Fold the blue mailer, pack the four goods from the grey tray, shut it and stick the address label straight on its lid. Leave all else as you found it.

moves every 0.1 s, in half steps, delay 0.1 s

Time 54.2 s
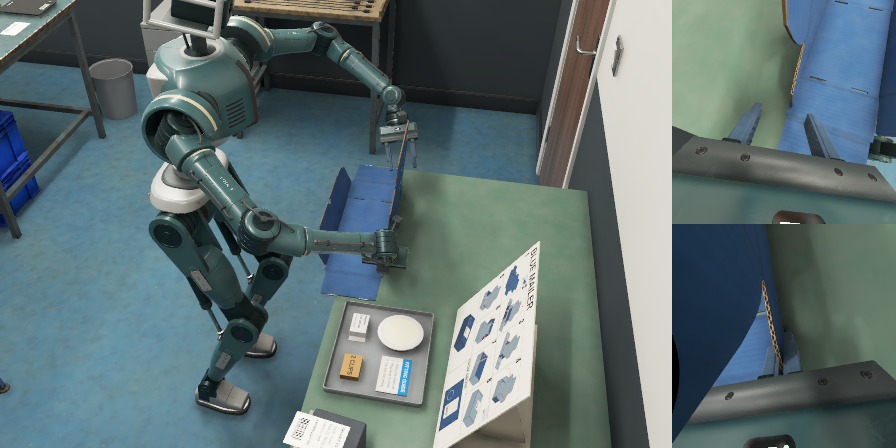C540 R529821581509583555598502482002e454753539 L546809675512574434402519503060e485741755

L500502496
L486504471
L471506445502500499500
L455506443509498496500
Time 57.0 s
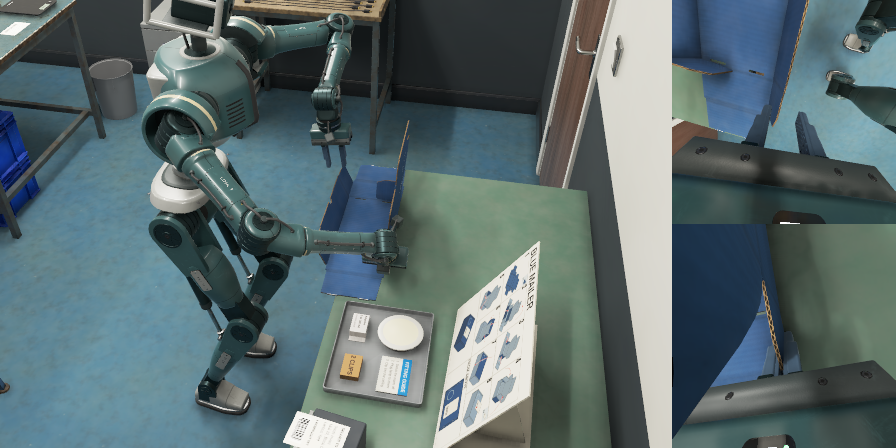C540 R529821581509583555598502481002e454753539 L492799670513599497403513520035e496728743

L482554531498500484500
L515574509496500474495
L531582496493498468500
L543574493493498468500
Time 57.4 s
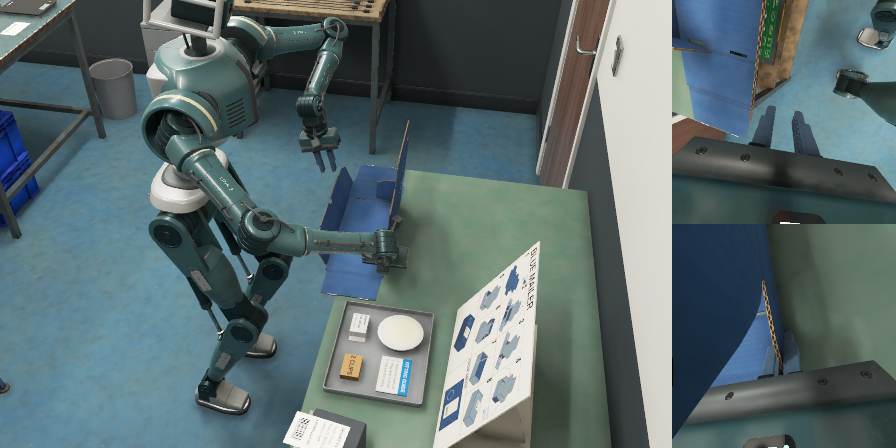C540 R529821581509583555598502481002e454753539 L493813673530595494407531519025e493738746

L549556493495500472509
L553528491497500482500e503510492
L553500487497500493521e510488492
Re503500501 L546486479499500503500
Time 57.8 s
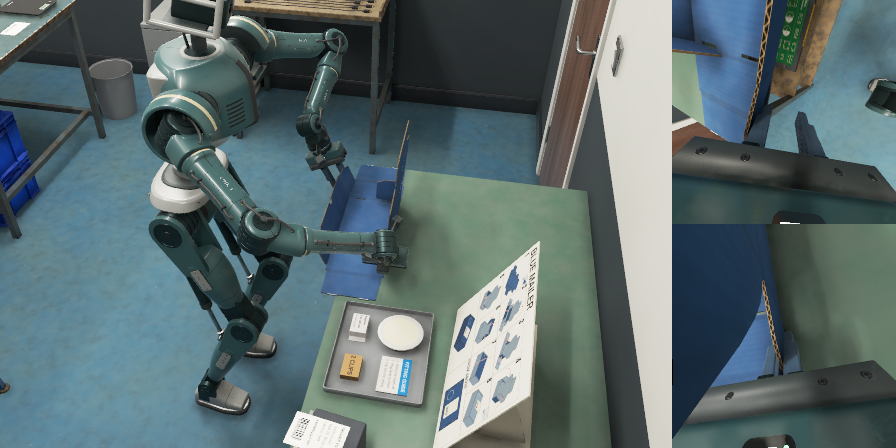C540 R529821581510583555598502481002e454753539 L503820672543590491412544517042e494741744

L532486472501502508520
L519486462503500512500
L510488455503500514506
L499486444502500510500
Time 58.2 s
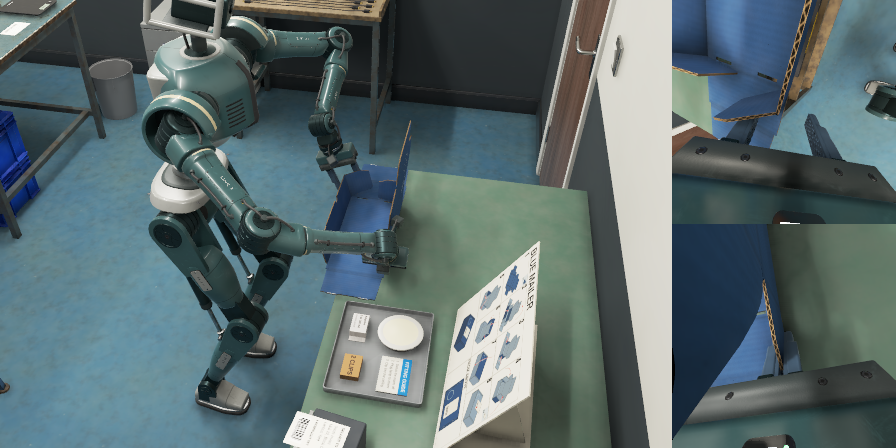C540 R530821581510583555598501480002e454752539 L508817664536593493409537518064e498738737

L488488434500500506495
L482492436
L483494448
L486496465500502500495
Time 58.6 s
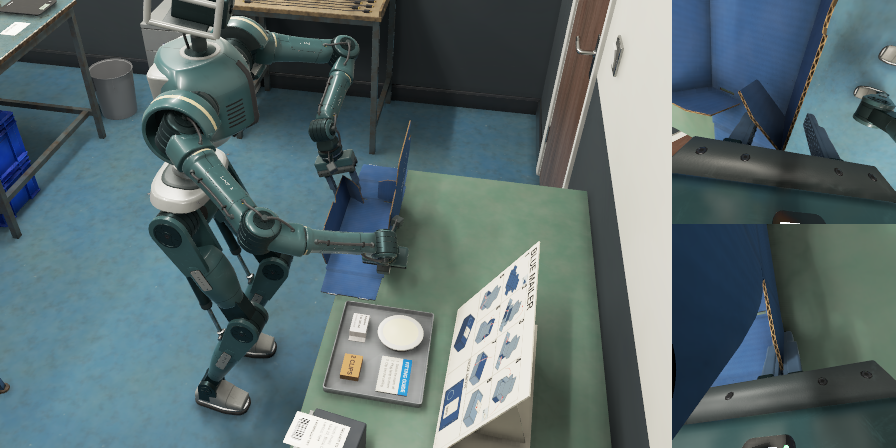C540 R530821581510583555598501481002e455752539 L504815652534594493408534518059e503740725

L489496479
L490498487500500500495
L489500489
L489502494500500500495
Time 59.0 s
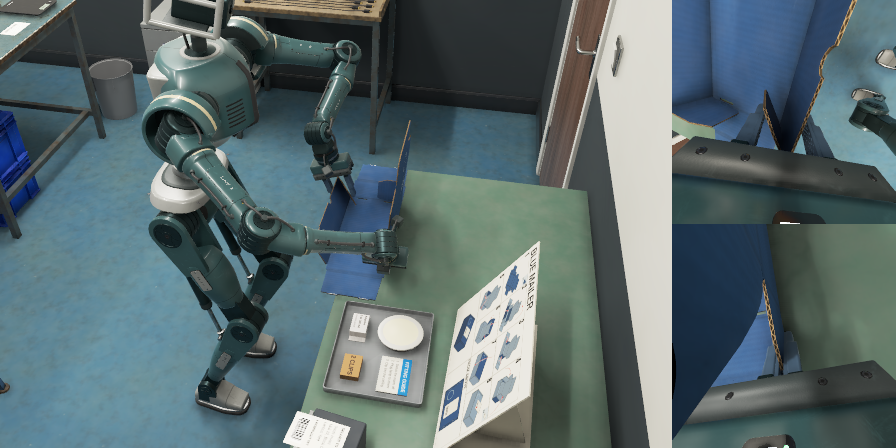C540 R530821581510583555598501481002e455752539 L502814648534594493408535518049e503741721

L487504499
L490506502500500500495
L496504502
L500502500501500502495
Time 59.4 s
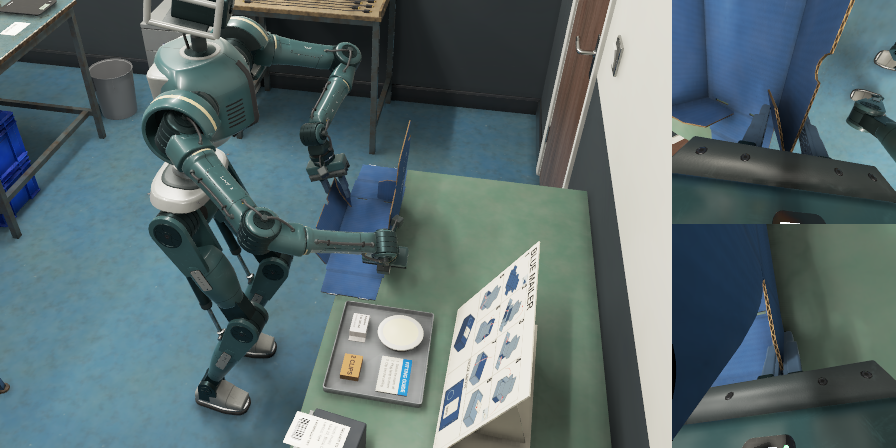C540 R530821581510583555598501481002e455752539 L500814648534594493408535518039e503742720

hold
L502502499500500500495
hold
L506496500500500500495
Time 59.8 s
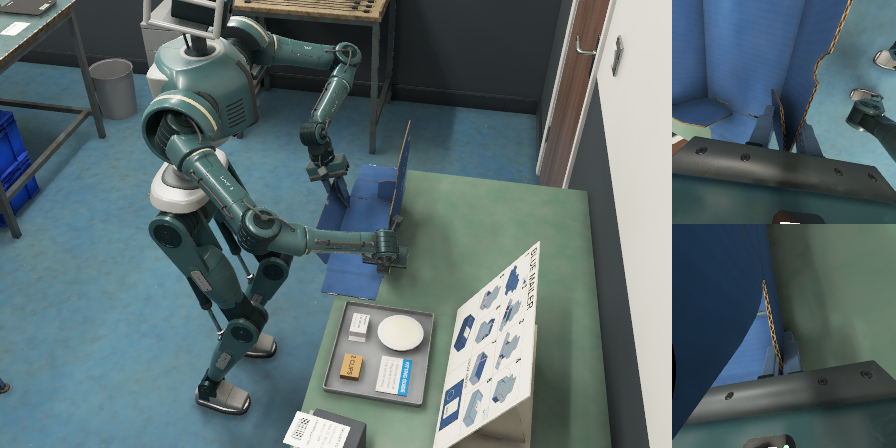C540 R530821581510583555598501481002e455752539 L500815648534594493408535518029e503742720

L510486498e504482500
L508474499500500500507
L502462499500500500512
L493440503
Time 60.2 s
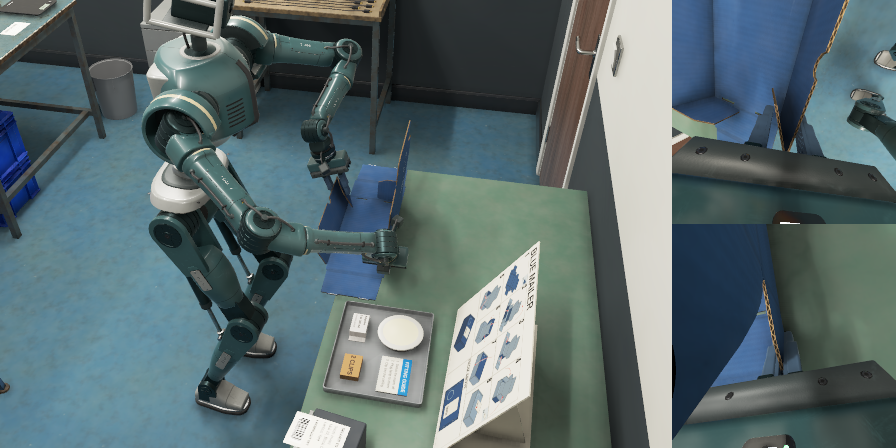C540 R530821581510583555598501481002e455752539 L501809648534594493408535518036e504738721

L483422505498496501500
L494438507493480503500
L515472509487460505505
L528496510483448505500
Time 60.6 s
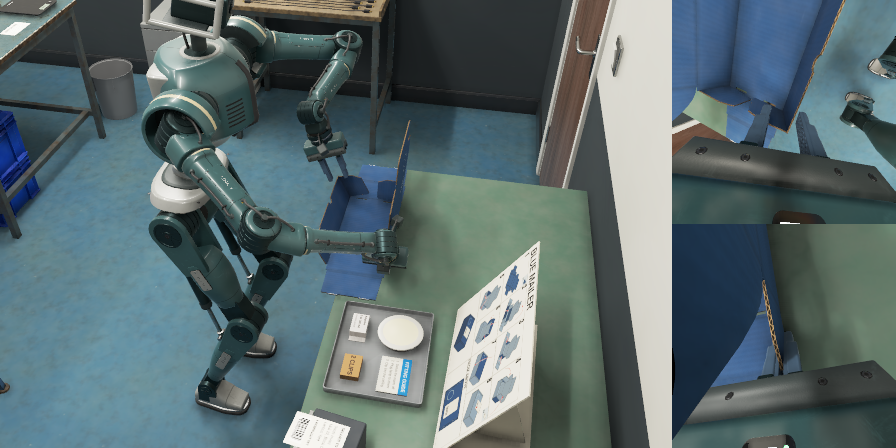C540 R530821581510583555598501481002e455752539 L500797649534594493406534502041e504734724

L530502509482446503500
L530500509480446504500e491510521
L532500509480444504504e493506520
L532500511481444506500
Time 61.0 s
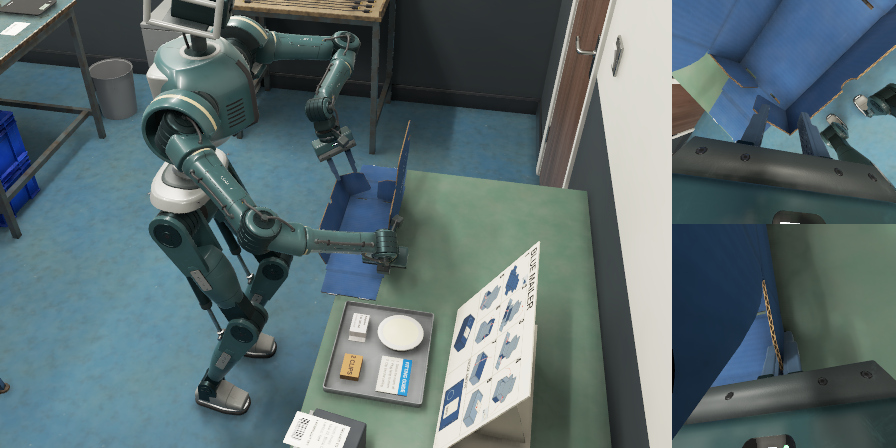C540 R530821581510583555598501481002e455752539 L506797652534594493413529459045e502737728

L530502509481446506503
L531502511480446504500
L530502509480446504500
L532504509480446504500
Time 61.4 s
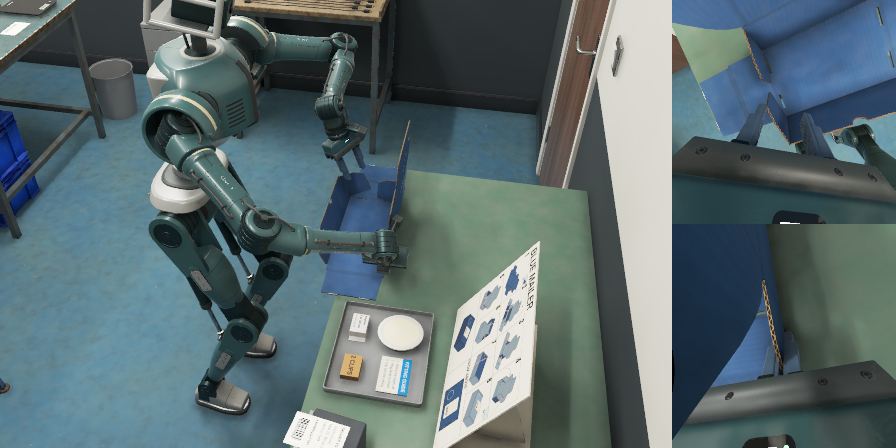C540 R530821581510583555598501481002e455752539 L512797654534594493437517424048e500740732

L531510507481448501500
L532534504478450494500
L532560500477454486495
L527572498481466486500e485542500
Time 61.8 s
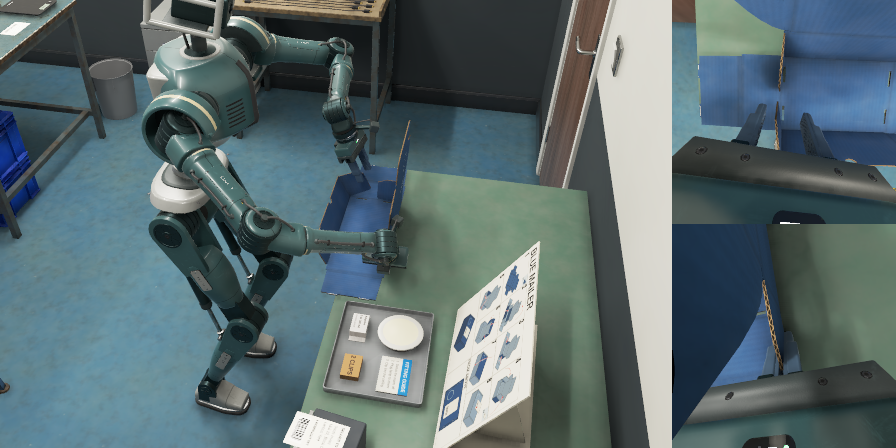C540 R530821581510583555598501481002e455752539 L519804655541591492470505405048e497747734

L520568496487478490500
L516560498493488494495
L516550496
L524536495500500500495
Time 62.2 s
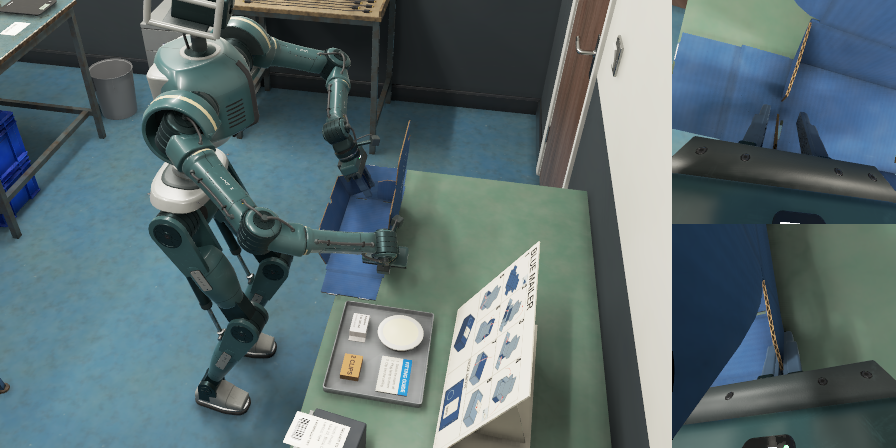C540 R530821581510583555598501481002e455752539 L522816654546588491481500402038e495754733

L530524494
L530528494500500500495
L528534495
L514532498500502500495
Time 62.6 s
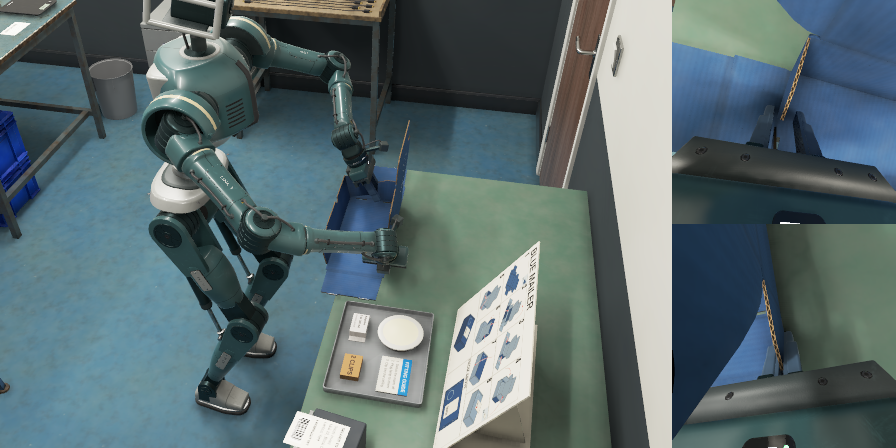C540 R530821581510583554598501481002e455752539 L529819653546589491481500402028e496754730

hold
L497522503501500497495
L495520504500500496500
L495518504500500496495
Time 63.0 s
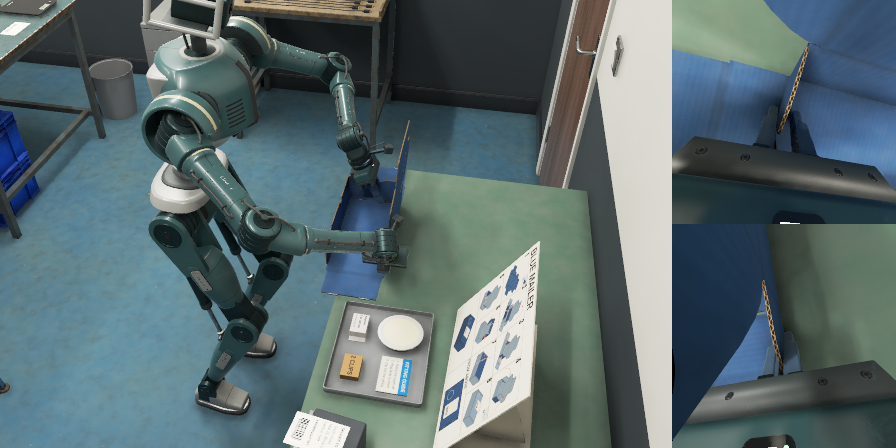C540 R530821581510583554598501481002e455752539 L530820652544589492481500402019e496755730

hold
L494520502498502496496
hold
L495518504498502494497
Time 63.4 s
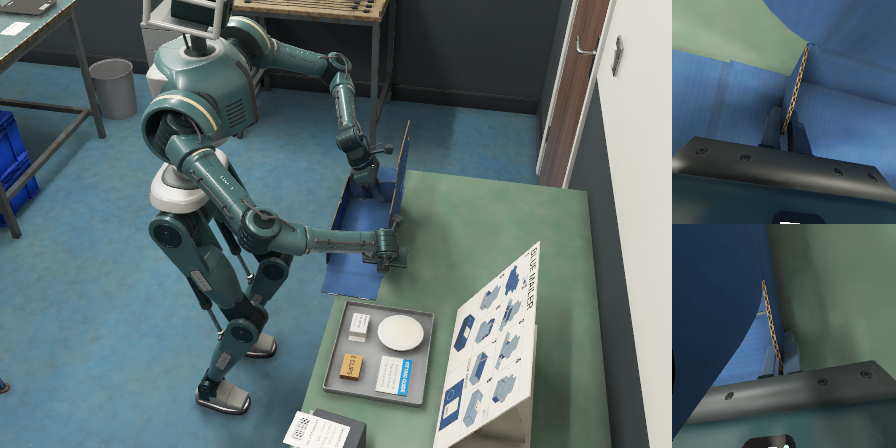C540 R530821581510583554598501481002e455752539 L530820652544589492481500402011e496755729

hold
L495520504498502496497
hold
L495520504
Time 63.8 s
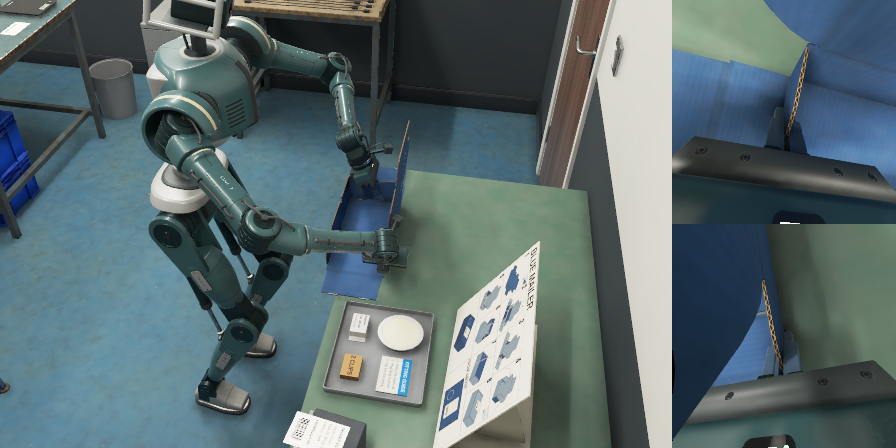C540 R530821581510583554598501481002e455752539 L530820652545589492481500402003e496755730

hold
L495520504498502496497
hold
L494520502
L494520502498502496505
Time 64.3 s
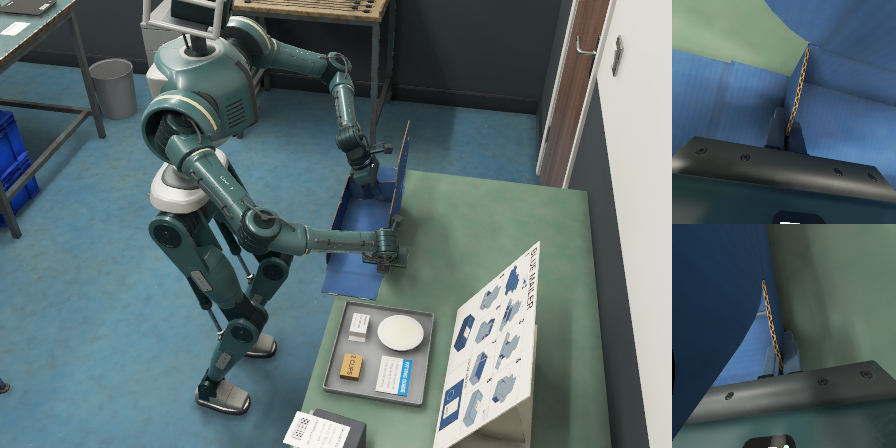C540 R530821581510583554598501481002e455752539 L530820653545589492481500402003e496755730

R502502499
hold
hold
hold
R502502499
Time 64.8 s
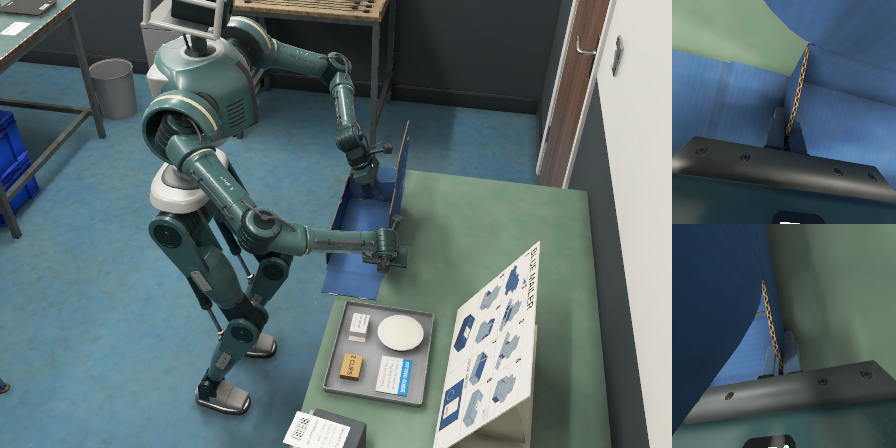C540 R530821581510583554598501481002e455752539 L530820653545589492481500402003e496755730

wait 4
R502502499500500500510 L494520502499502498490
hold
hold
hold
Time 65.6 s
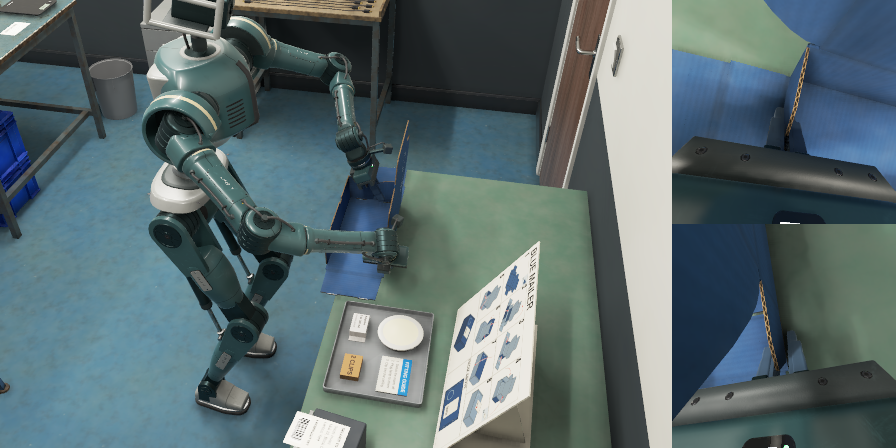C540 R530821581510584554598501481012e455752539 L530820652545589491481500402003e496755730

R498496501500500500514
R496486502498500501500
R496476500500504496519
R488472498505510487500
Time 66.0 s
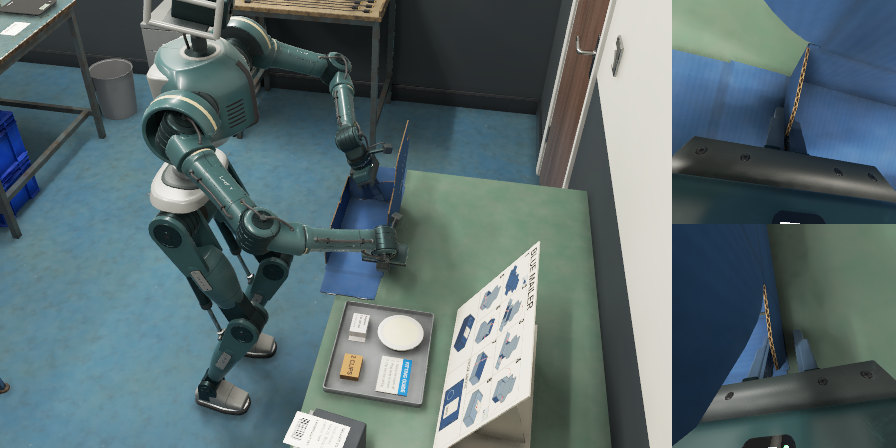C540 R529818581512583554598499480035e453751537 L530820652545589491480500402003e496755730

R483472496507516480519
R481470497508518477500
R477474501504518477511
R467482509492516481500
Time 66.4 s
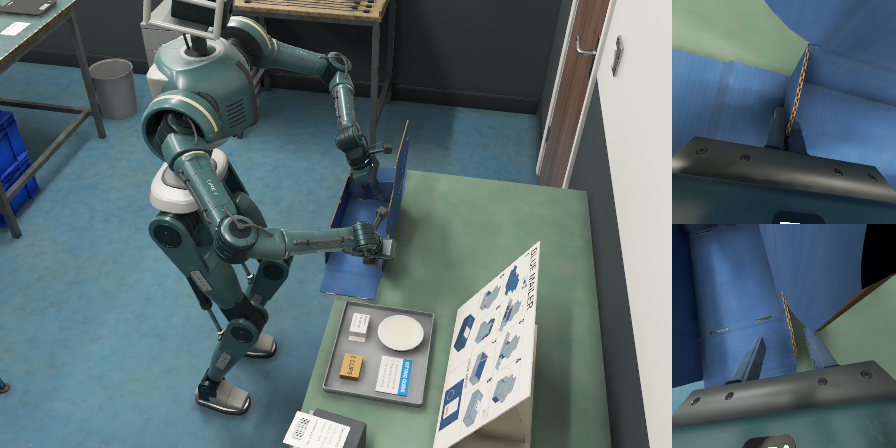C540 R525811581532578554593484467060e440749527 L530820652545589491480500402003e496755730

R455492523478510488500
R450500537464508495500
R457504552456506498500
R469506562452504500500
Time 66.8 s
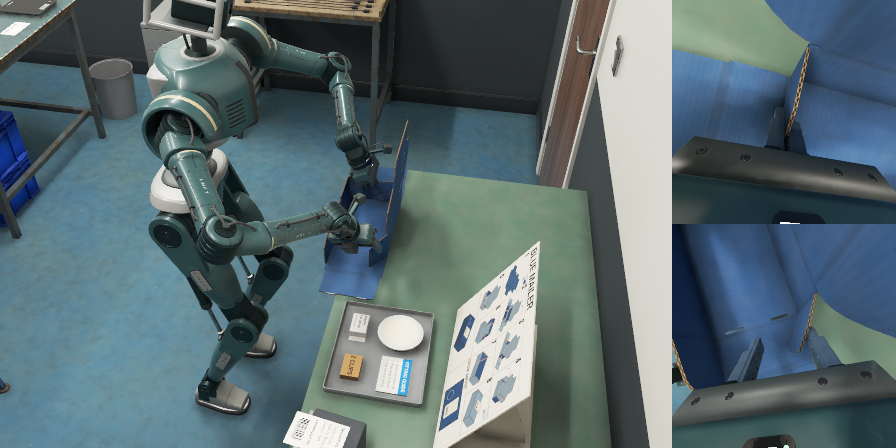C540 R515810588540586533590471467060e438745524 L530820652546589491480500402003e496755730

R487506564452504500500
R510506563459502500500
R528506558466502501500
R536506546473500502500
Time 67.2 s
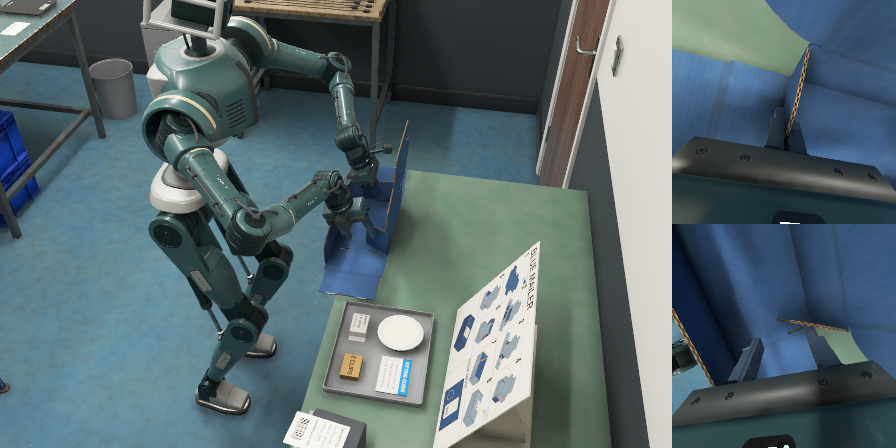C540 R516811601541591505589462475060e454748536 L530820652545589491480500402003e496755730

R539504538478500505500
R543504530481500506500
R534502521486500503500
R519502510
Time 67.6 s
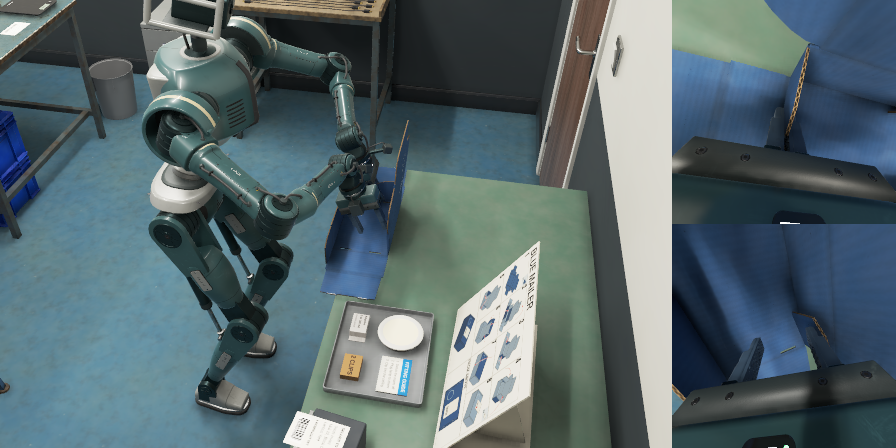C540 R524811608538592492590461480060e465748549 L530820653545589492481500402003e496755730

R496486500500498506494e506484498
R467452492503498518500
R442430485504500526492
R428434477504500526500
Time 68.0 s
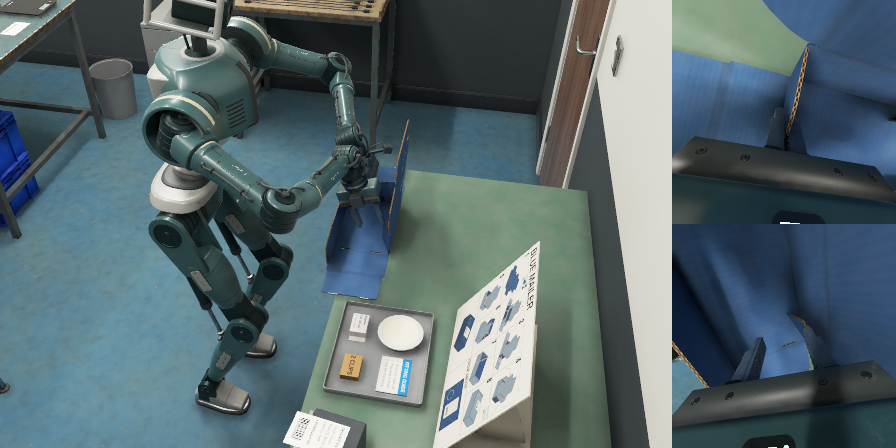C540 R517802607528596494594472480047e465743546 L530820653545589491481500402003e496755730

R419454470505500522493
R411474461502500516500
R406488454503500512492
R401494454502500510500
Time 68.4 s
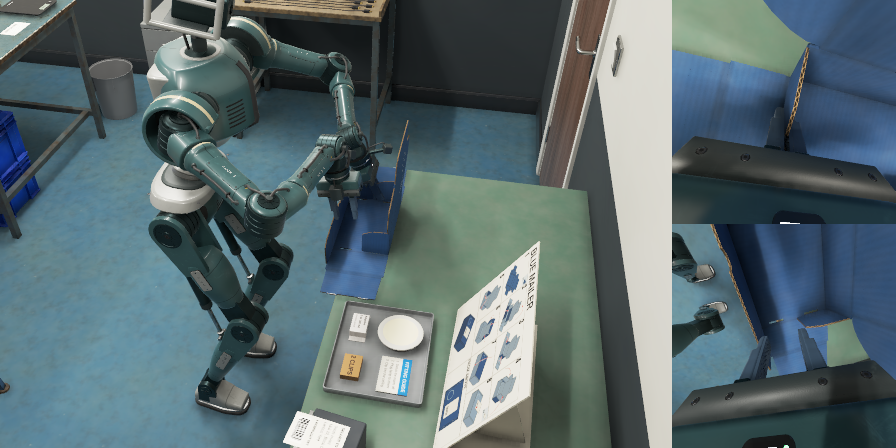C540 R499795599517599497596483479032e456739534 L530820653545589491480500402003e496755730

R405498457502500510494
R414504458502500510500e436488455
R434526466501500508500
R472560483
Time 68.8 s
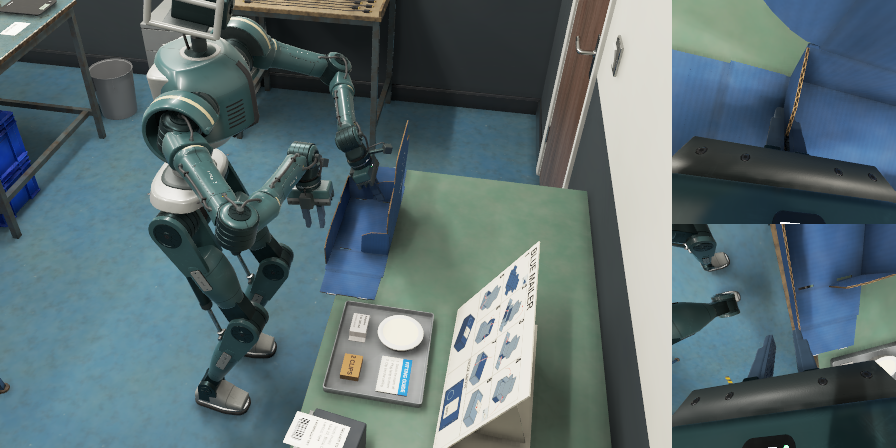C540 R481797591511599498597489479026e442738525 L530820653545589491480500402003e496755730

R498588494
R510596498
R519582494
R536552487
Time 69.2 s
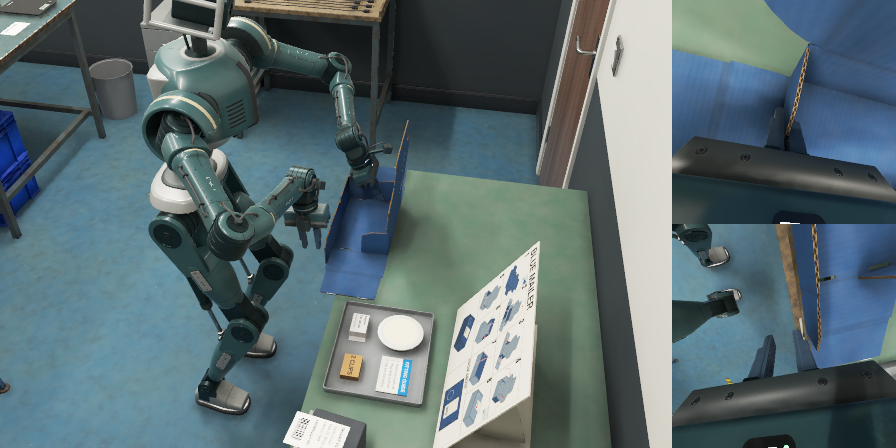C540 R482815590510599498597490479026e441746526 L530820653545589491480500402003e496755730

R549526487500500500513
R550510495
R546502507502502504523
R537498517502502510500
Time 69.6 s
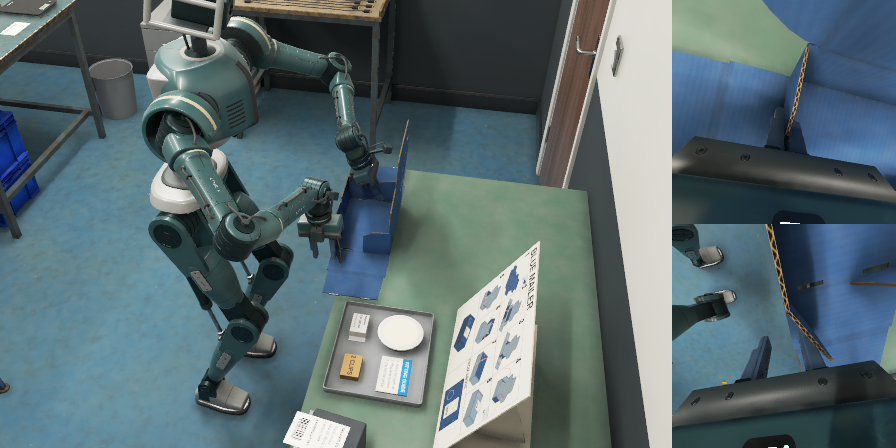C540 R491819588509600498597491479047e446747529 L530820653545589492482501402003e496755730

R531494528503500514517
R526492541503500512500e545500536
R524490553501500508500e549498541
R518490564
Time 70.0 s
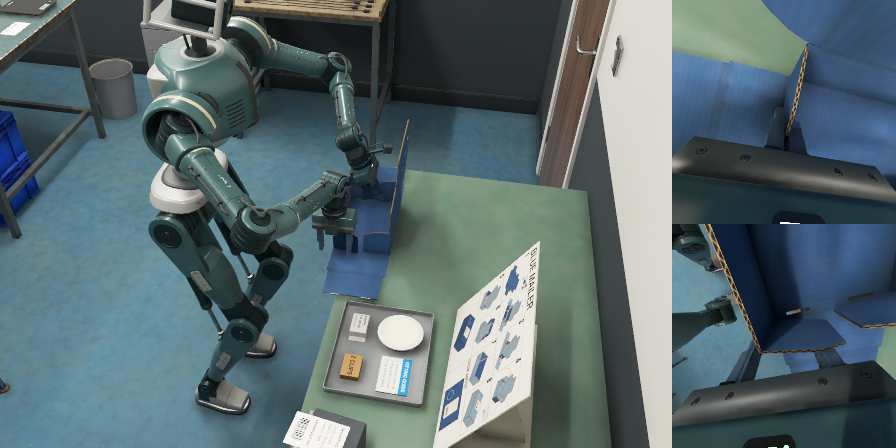C540 R497817597500600500598500478064e455748537 L530820653545589491481500402003e496755730

R512490562501498502485
R509490548
R502492532500500500472
R500494522
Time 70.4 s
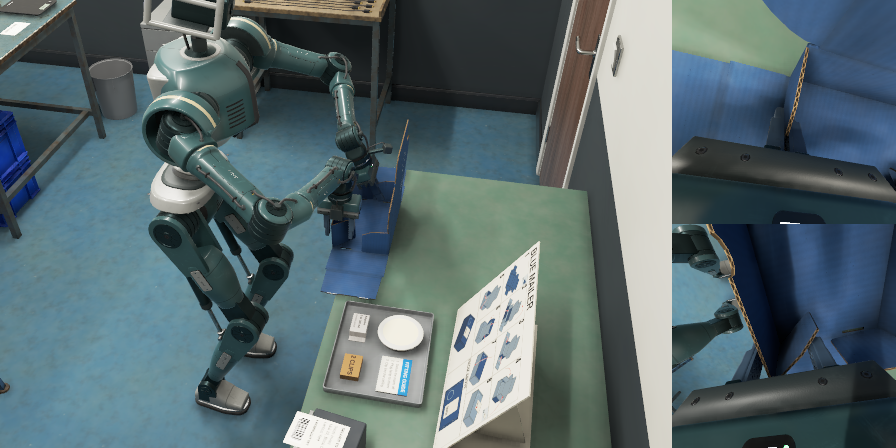C540 R499815607500600500598500479044e461749544 L530820653545589491480500402003e496755730

R500494515500500500475
R496496512
R493498509500500500481
R490500506
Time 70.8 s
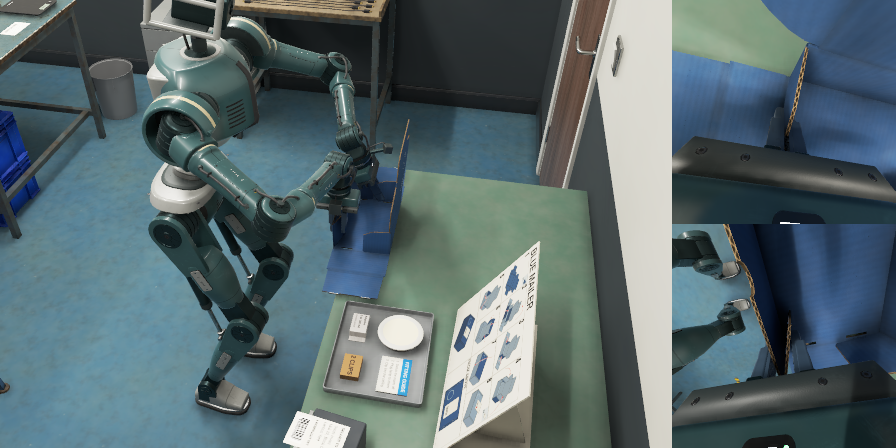C540 R497814610500600500598500479012e462749545 L530820653545589491481500402003e496755730

R491500504
hold
hold
R496500502502498504497
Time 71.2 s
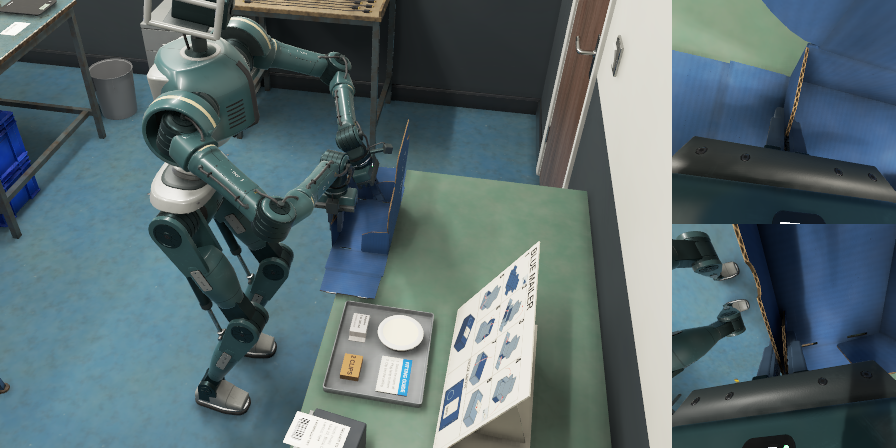C540 R497814611501600499598499478010e462749545 L530820653544589490480500402003e496755730

R498500501502498504497
R500498500502498504510
R508492499
R516480496502500504516
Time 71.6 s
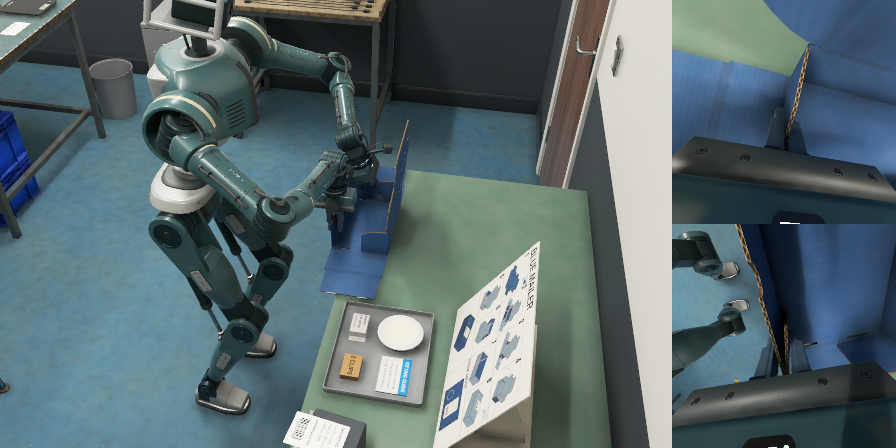C540 R497813610501600499598499479020e462749545 L530820653545589491480500402003e496755730

R516466496
R513448495501500502506
R508426493503504501500
R501428480506516500497
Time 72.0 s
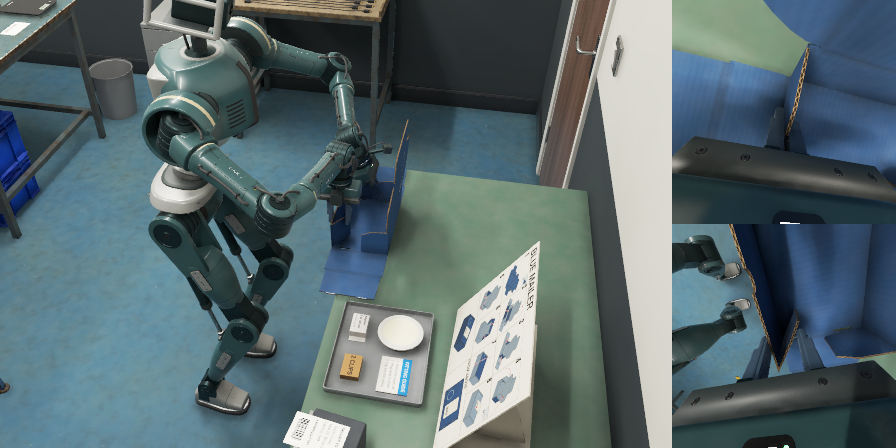C540 R499802609500600501597500477035e463744544 L530820653545589491480500402003e496755730

R492460460513536499500
R487490443518550501497
R485502437520556501500e426498435
R484504435522556500497
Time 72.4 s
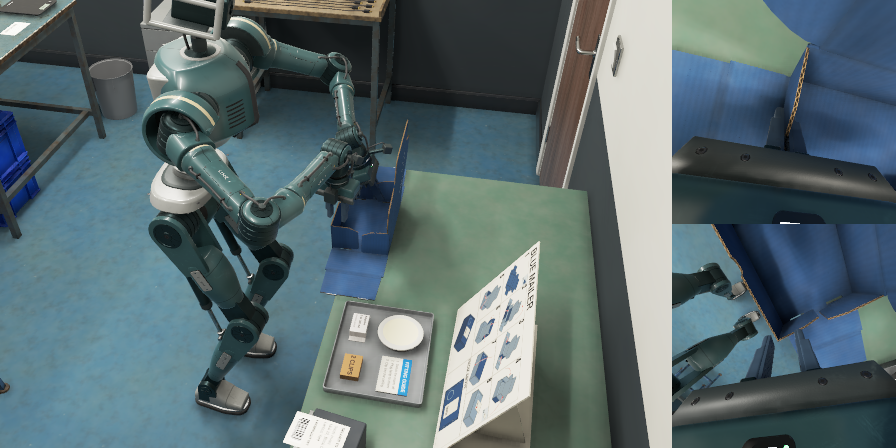C540 R497796599503599512585504447029e451742532 L530820653545589491480500402003e496755730

R485502437522556500500
R487502436520556501497
R486502434520558501500
R486504434522556500496
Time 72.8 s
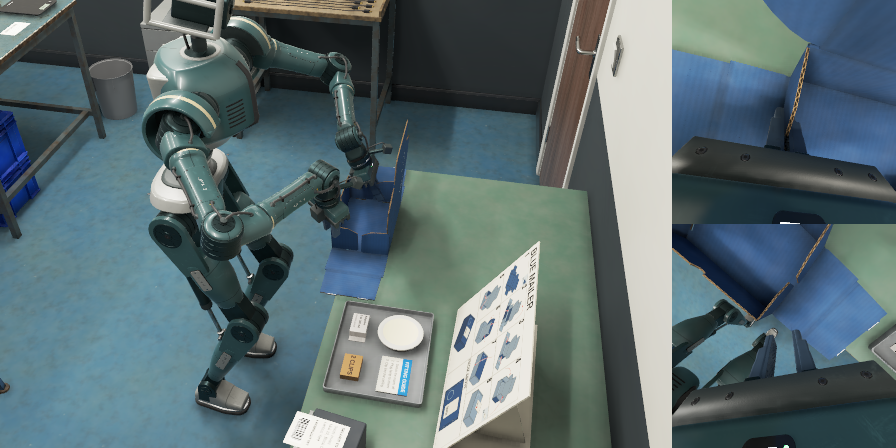C540 R493796585511596525555514418024e432741521 L530820653545589491480500402003e496755730

R488508434522554502500
R487520432523552504494
R488536427526548506500
R488550423530544509495
